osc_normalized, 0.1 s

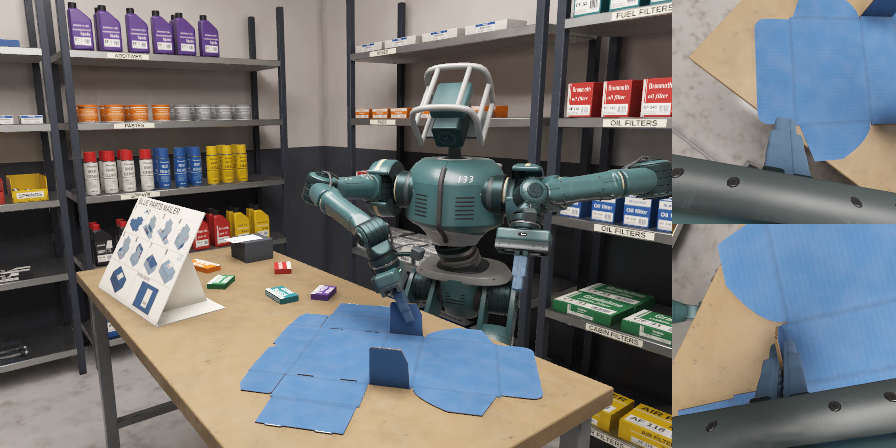R 506 50 849, -10 40 -91, 97 25 0, 2. L 449 275 940, 50 2 -87, 0 -100 -2, 0. Base. Camera 1593 477 1303, -85 -48 -20, -49 87 -1

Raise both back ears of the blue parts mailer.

[0.020, 0.058, 0.003, 0.001, 0.000, -0.121, 1.00, 0.000, 0.000, 0.000, 0.000, 0.000, 0.000, 1.00, 0.000, 0.000, 0.000]
